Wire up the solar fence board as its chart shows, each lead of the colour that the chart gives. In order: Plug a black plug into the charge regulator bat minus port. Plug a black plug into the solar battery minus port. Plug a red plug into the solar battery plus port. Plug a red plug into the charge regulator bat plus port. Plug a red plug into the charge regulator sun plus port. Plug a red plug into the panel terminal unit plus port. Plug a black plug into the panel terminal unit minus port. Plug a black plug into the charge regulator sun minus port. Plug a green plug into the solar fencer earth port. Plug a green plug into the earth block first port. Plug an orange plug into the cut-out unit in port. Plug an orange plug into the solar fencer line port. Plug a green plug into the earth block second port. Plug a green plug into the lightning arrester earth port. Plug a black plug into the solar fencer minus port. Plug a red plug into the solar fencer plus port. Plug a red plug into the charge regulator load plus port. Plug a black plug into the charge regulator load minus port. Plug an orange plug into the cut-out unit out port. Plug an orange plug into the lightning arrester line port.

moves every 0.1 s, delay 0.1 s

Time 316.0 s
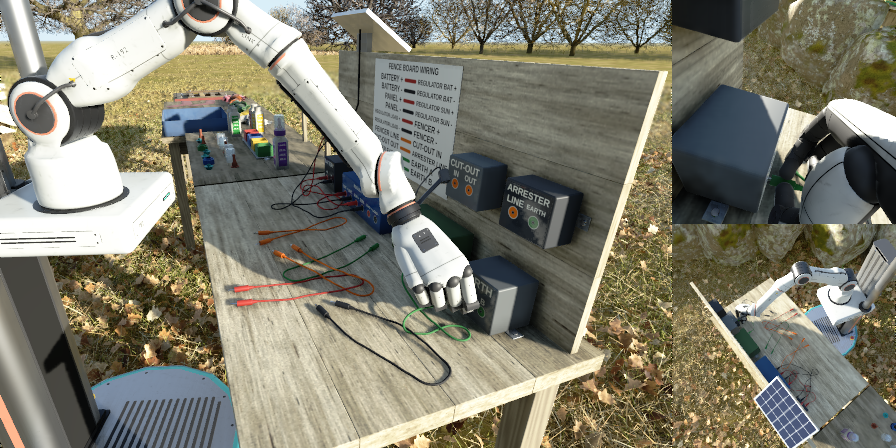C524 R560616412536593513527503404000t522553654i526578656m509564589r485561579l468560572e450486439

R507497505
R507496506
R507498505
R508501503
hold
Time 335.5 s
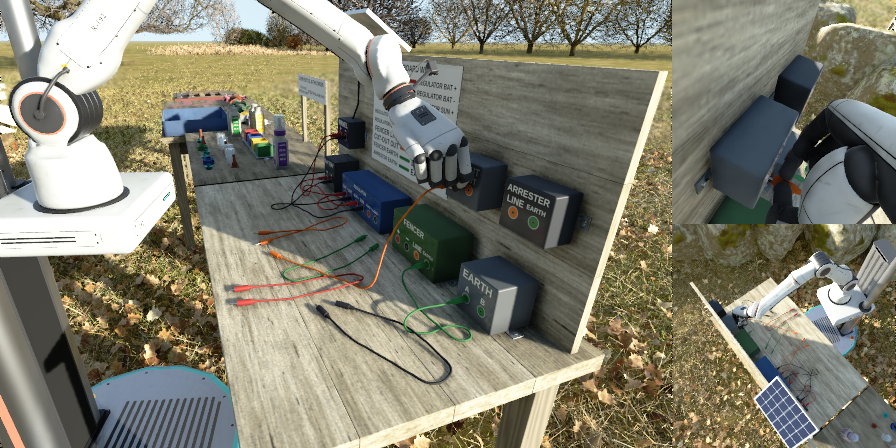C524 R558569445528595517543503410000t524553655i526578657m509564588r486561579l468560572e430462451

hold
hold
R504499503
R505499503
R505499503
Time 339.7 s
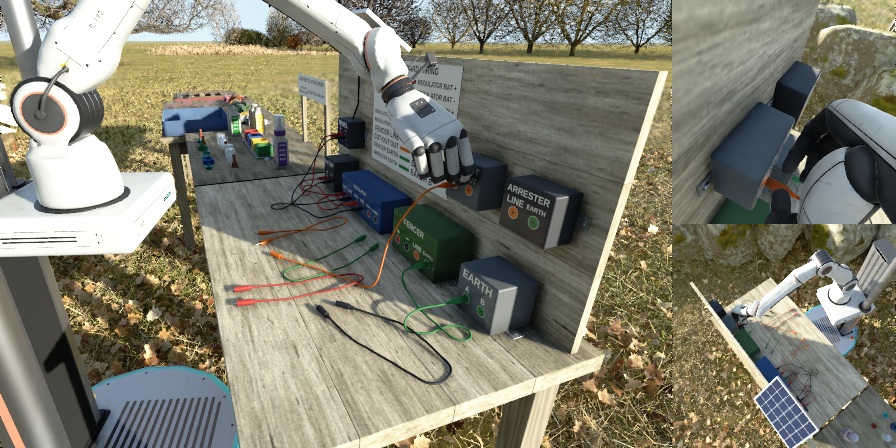C524 R557565445528594517545503411009t524545655i525589657m509561604r486558593l469556583e428460451

R461517491494484502500l501499501
R459525498494484501500
R459528504495483501500
R463524506495484501500
R468520505496486500500
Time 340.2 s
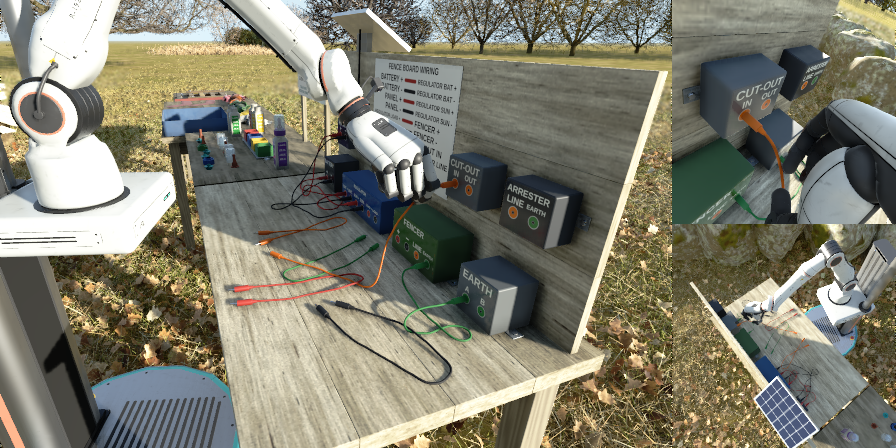C524 R536576444521597514570495428009t524545655i525589657m509561604r486558593l470555584e416452448

R472517505497488500500
R475514505497489500500
R477512505497489500500
R479511504498490500500
R481510503499490500500
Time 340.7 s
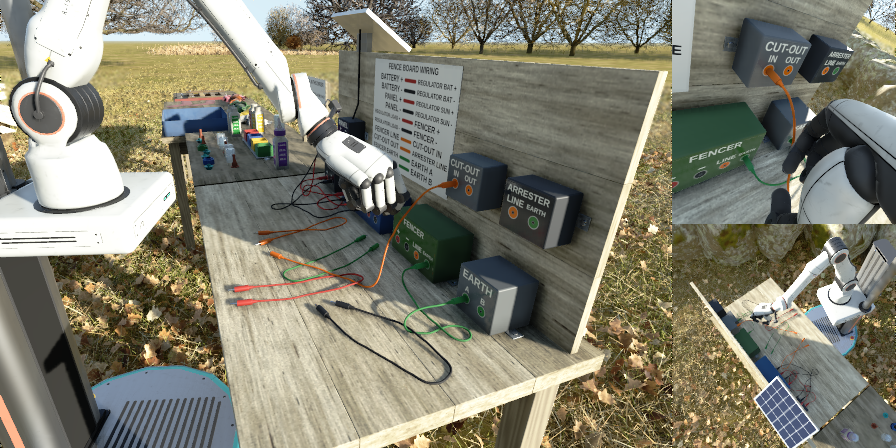C524 R522584447519598512584491446009t524545655i525589657m509561604r486558593l470555584e411449447

R482510503499490500500
R483509503499491500500
R483509503499491500500
R483508504499491499500
R483508504499490499500
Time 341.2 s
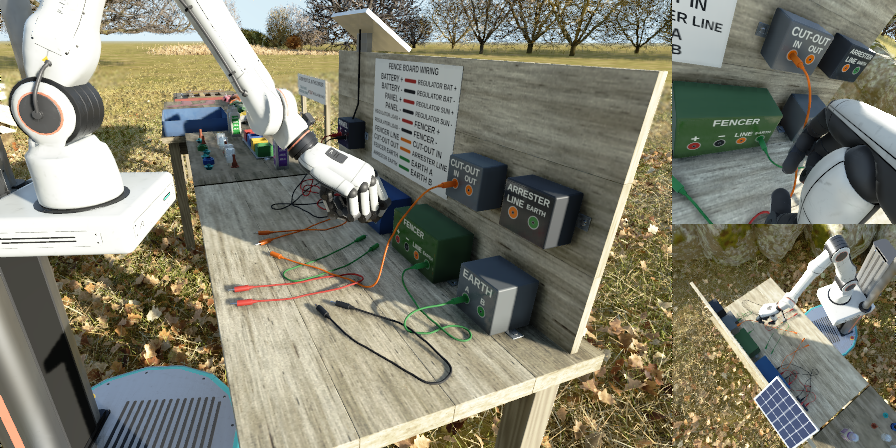C524 R513590449517598512592489462009t524545655i525589657m509561604r486558593l470555584e409448446

R482509504500489499500
R482510504501488500500
R481509505501487500500
R480510505501486500500
R479511506501485500500
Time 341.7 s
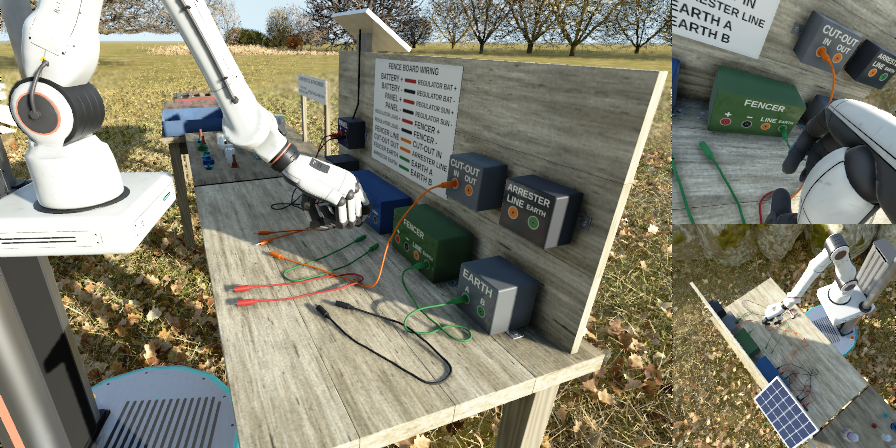C524 R503595452515598515598487484009t524545655i525589657m509561604r486558593l470555584e409448444

R480511506502484500500
R479511507503483501500
R479511506504482502500
R480511506505482502500
R481511506505483503500
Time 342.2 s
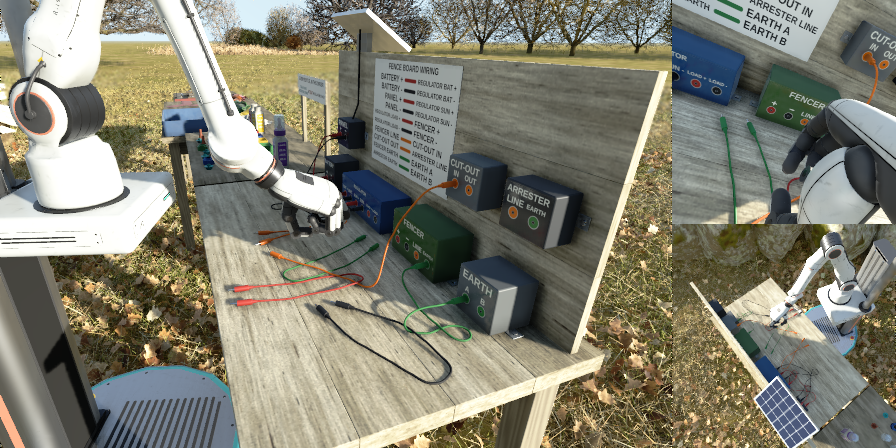C524 R491602456508597522598489515009t524545655i525589657m509561604r486558593l470555584e412449439

R481511506505482504500
R484509505505482505500
R485509505504482505500
R485509505504483505500
R486509505504483506500
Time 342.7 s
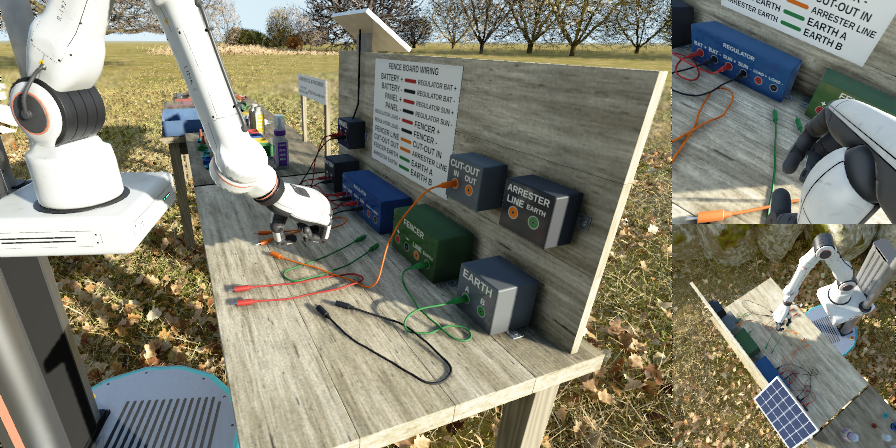C524 R481607461491595530589494546009t524545655i525589657m509561604r486558593l470555584e419454432

R487509506504483507500
R489509506503484507500
R491508504502487505500
R494505503502491504500
R497502502501495502500
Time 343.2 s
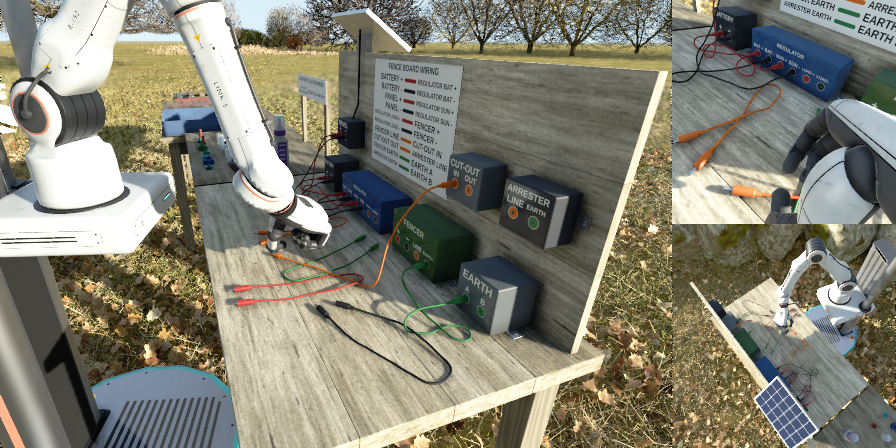C524 R473612464472591530573500569009t524545655i525589657m509561604r486558593l470555584e428461429

hold
hold
hold
R491504507500498500500
R483510514500496500500
R479517518500496500500
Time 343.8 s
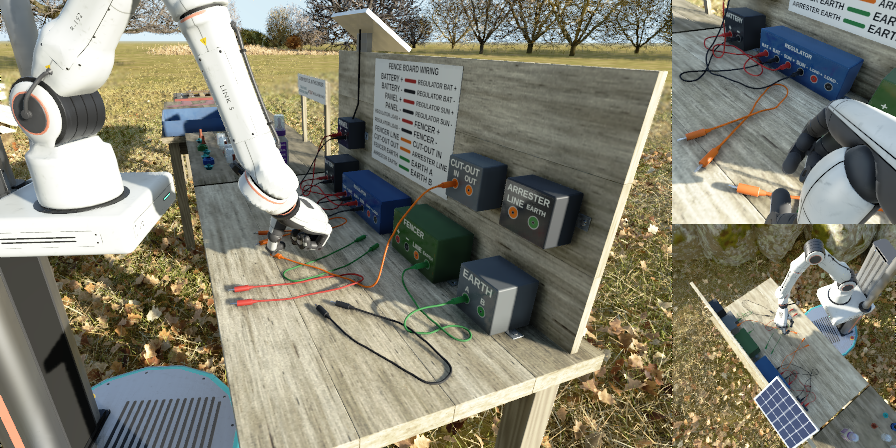C524 R472613465470591529570500571009t524545655i525589657m509561604r486558593l470555584e430463430

R481520516500496500500
R488519509500497500500
R495514503
R499509500
R500505499
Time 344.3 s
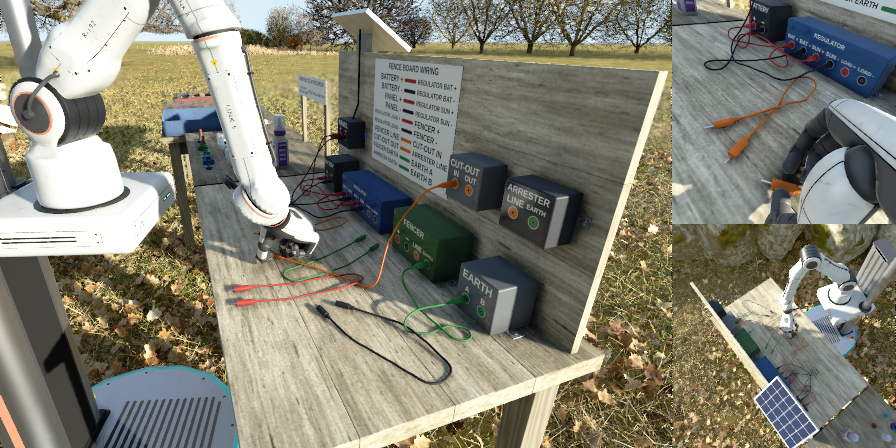C524 R464623472468591527565501576009t524545655i525589657m509561604r486558593l470555584e436468432

Ri500499500
Rt500501500i500498500
R499502500t500504499i501495499m500500497r500500497l500501497
Rt500507497i501493497m500500495r500500496l501501496
Ri501494498r500500496
Rt500505499m501500495r500500496l501501496
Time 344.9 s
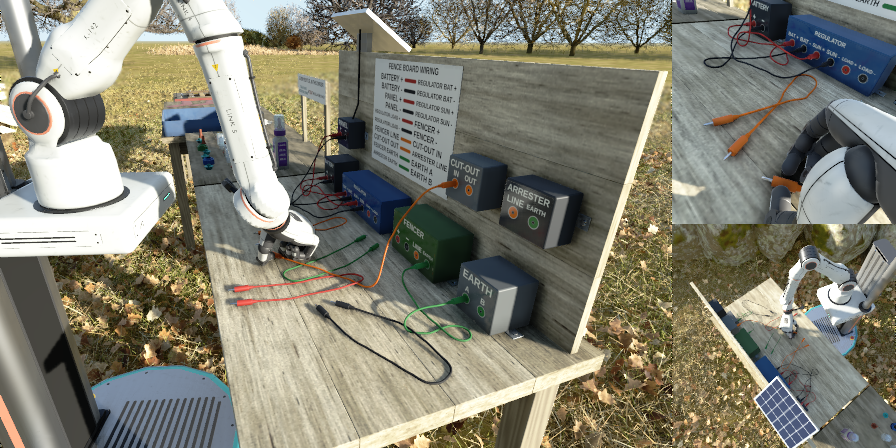C524 R464624472468591527566500576003t525548653i526585655m509561601r486558591l470556582e437469432

Ri500498500m501500496r500500496
Rm500500496r500501496l501501497
Ri500498500m500500496r500501496l500501497
Rt499502500i500497500m500500496r500501496l500501497
Rm500501496r499501496l500501497
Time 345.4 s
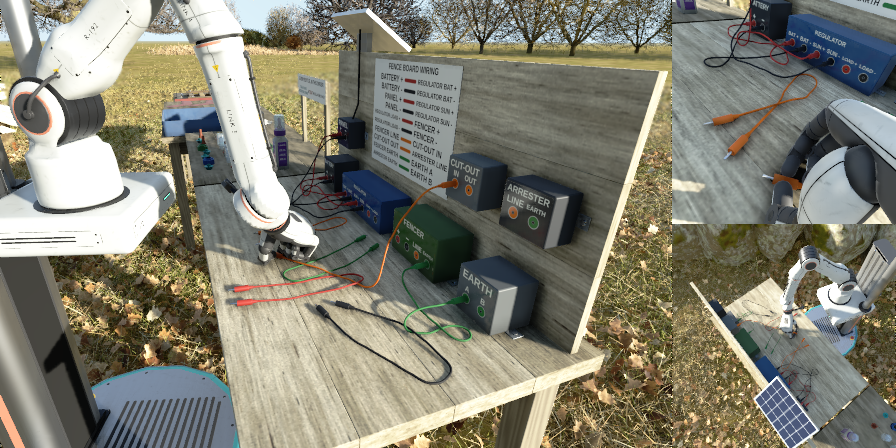C524 R464624472468591527566500575000t526553652i526581654m509561594r486558585l470558577e437469432

Rt500504500i501496500r499501497l500501497
Rt500505499i501495499m500502498r499501497
Rt500506498i501495498m500502498r500502498
Rt500507498i501494498
Rr500502499
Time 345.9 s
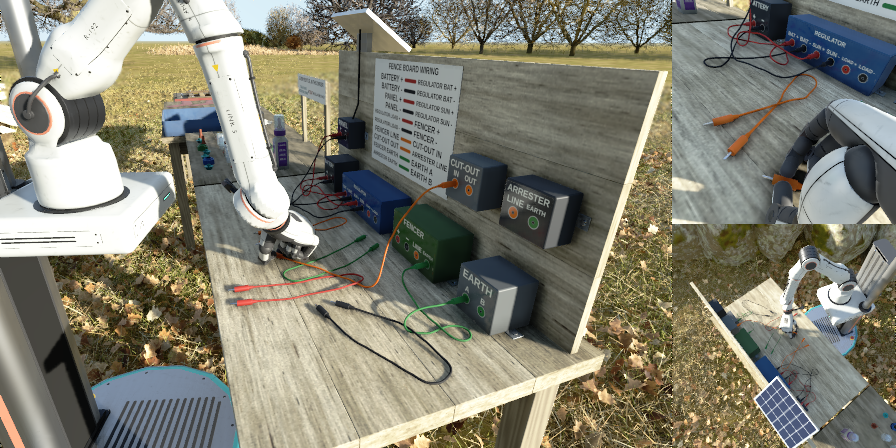C524 R464624472468591527566500575000t525553653i526580655m509564590r486559580l469559573e437469432

hold
Rt500508497i501493497
Rt500510496i501491496m500500501
R499499500t502518492i503484492m500499502r500500501l500500501
R500497500t503523488i504479488m500500501
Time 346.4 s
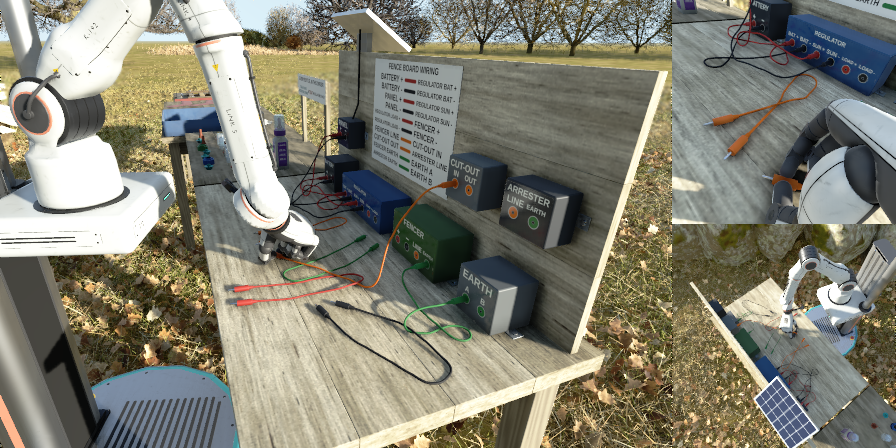C524 R464624472468591527566501575000t525553653i526580655m509564589r486561580l469559573e437469432

R500493500t503523487i504479487
R499488499501501500500t502521489i501480489m500501498r499501498l500500499
R501484498501507499500t502516492i503485492m500501497r499501497l500501497
R504481497500513499500t501512494i502489494m500501497
R507482495500516499500m500500499l501501499
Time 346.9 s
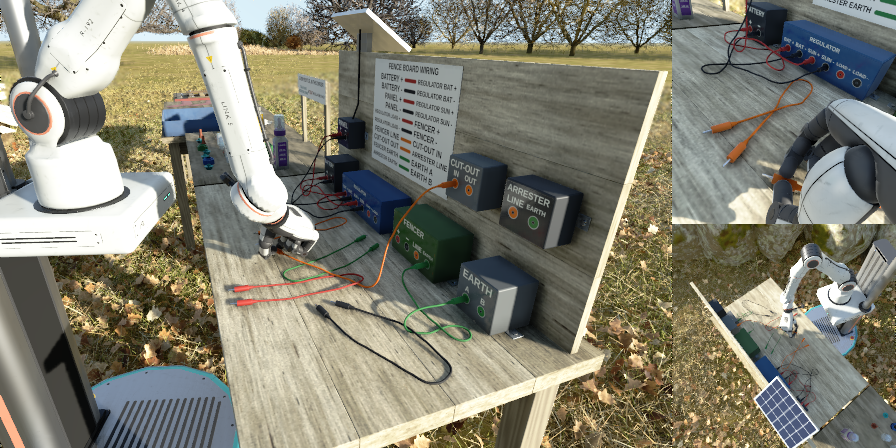C524 R465619471470591529569500572000t525554654i528580656m509565589r485561579l468559572e433465432

R511485493501518499500t502515492i500486492l501500501
R514488492501518499500t503517491i503484491m500499501r500500501
R515489492500518500500t503519489i503481489l501499501
R515491492500518500500t503522488i502479487m500500501
R516492491500518499500t503524486i501477485
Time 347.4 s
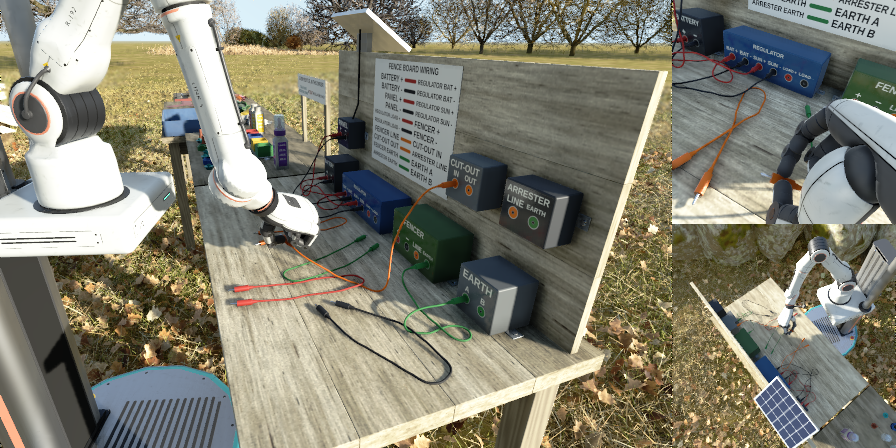C524 R472612468482591538589498546000t525555654i530580657m509564588r485561579l468560572e425458432

R517494491500518498500
R517495492500518498500t504524486
R517496492499519499500
R517496491499518499500
R517497492499518499500
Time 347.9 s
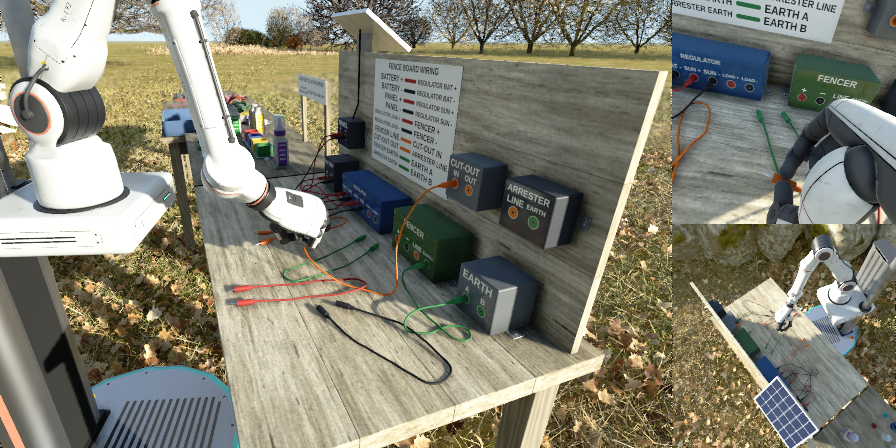C524 R483608463498591542599497512000t525555654i526580656m509564589r485561579l468559572e421455434

R518498492499518498500
R518498492499518498500
R518499492499518499500
R518499493499518499500
R519500493499519499500
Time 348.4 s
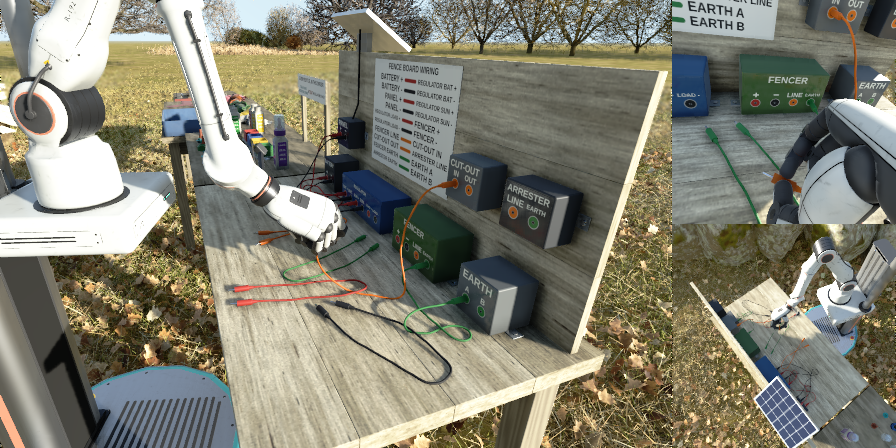C524 R493608458513591540597495478000t525555654i526580656m509564589r485561579l468559572e421454439

R519501493498519499500
R519501494498518498500
R519502494498518498500
R519503494498518499500
R519503495498518499500
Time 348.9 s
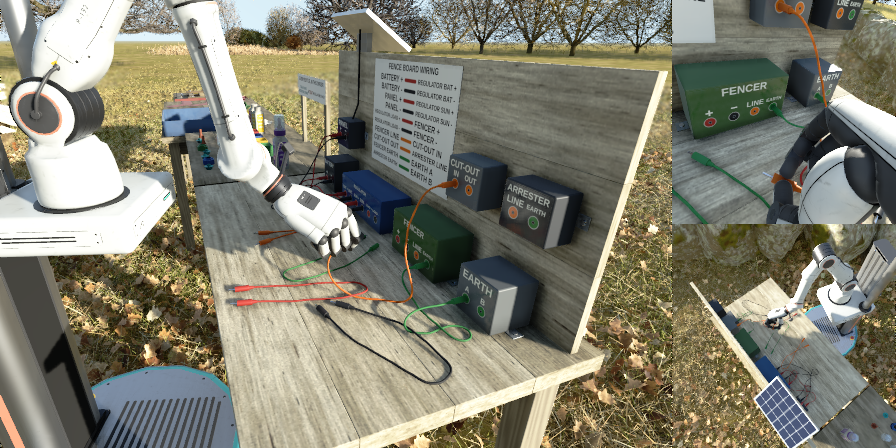C524 R505608454527591532584494446000t525555654i526580656m509564589r485561579l468559572e424456446

R518503495498518499500
R519504496498518499500
R519505496498518499500
R519506497498518499500
R519506498498519500500
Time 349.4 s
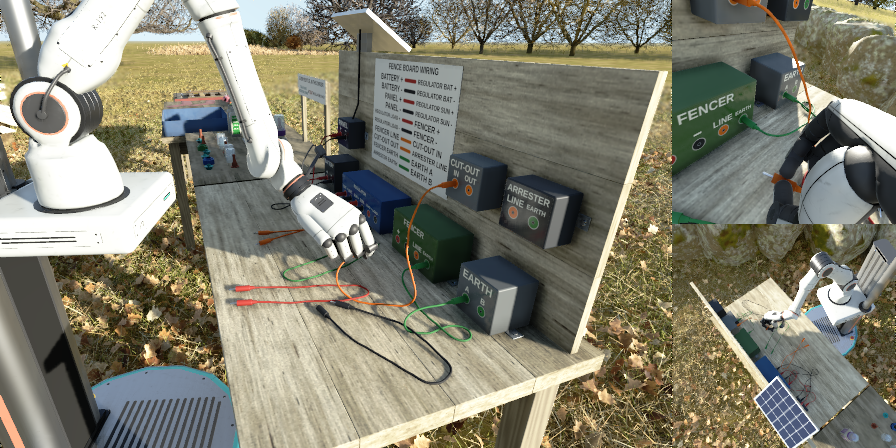C524 R515611450537591519561492421000t525555654i526580656m509564589r485561579l468559572e429461454

R519507499498518500500
R518508501498518500500
R514508502498514500500
R509506502499510499500
R504502501
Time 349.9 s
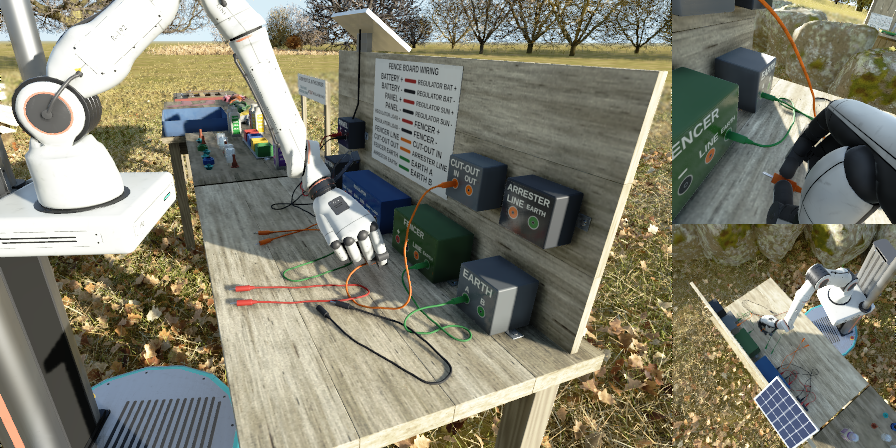C524 R525615449540591504532490406000t525555654i526580656m509564589r485561579l468559572e437471462

hold
R500499500499500500500t504522487i504479487
Rt504518490i504483490m500500499r500501499l500501499
R500499499500500500500t503514492i502486492m500501497r500502497l500501498
R500499499t502511494i502490494m500500498r500501498l500501499
